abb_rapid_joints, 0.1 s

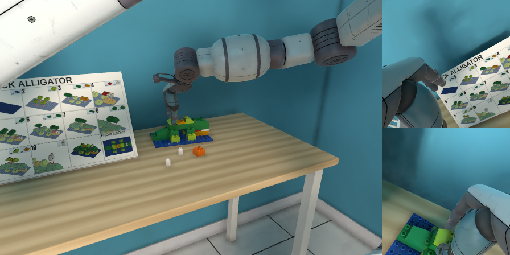R joints 64 24 -79 84 20 -75 81, 762 -37 828, 3 -2 -100, 96 -27 3, 13, tips 22 36 153, 23 81 154, 9 56 78. L joints 33 53 -3 112 50 -89 20, 636 451 1133, 0 0 -100, -100 0 0, 119, tips 21 14 152, 30 -130 154, 6 -130 154. Torso joints 561. Base. Camera -151 461 1199, 78 -50 -37, -53 -85 1
T_ROB_R: MoveAbsJ [63.5,24.2,-78.6,83.6,20.1,-74.7,81.2], vmax, fine, tool0;
T_ROB_R: g_MoveTo 12.6;
T_ROB_R: Set_thumb [21.7,35.8,152.8];
T_ROB_R: Set_index [23.0,81.3,154.4];
T_ROB_R: Set_middle [8.7,56.3,78.4];
T_ROB_L: MoveAbsJ [32.9,53.3,-3.3,112.2,50.2,-88.6,19.6], vmax, fine, tool0;
T_ROB_L: g_MoveTo 119.0;
T_ROB_L: Set_thumb [21.4,13.5,151.9];
T_ROB_L: Set_index [29.9,-129.6,153.6];
T_ROB_L: Set_middle [5.8,-130.1,154.5];
Set_torso [561.1];
Set_base [0.0,0.0,0.0];

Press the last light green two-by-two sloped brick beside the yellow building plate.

T_ROB_R: MoveAbsJ [63.0,23.8,-78.7,82.3,19.7,-73.8,81.3], vmax, fine, tool0;
T_ROB_R: g_MoveTo 0.0;
T_ROB_R: Set_thumb [25.4,59.9,145.4];
T_ROB_R: Set_index [26.7,57.8,147.1];
T_ROB_R: Set_middle [8.7,55.9,78.8];
T_ROB_L: MoveAbsJ [33.2,53.2,-3.5,112.1,50.1,-88.6,19.6], vmax, fine, tool0;
Set_base [0.0,-0.1,0.0];
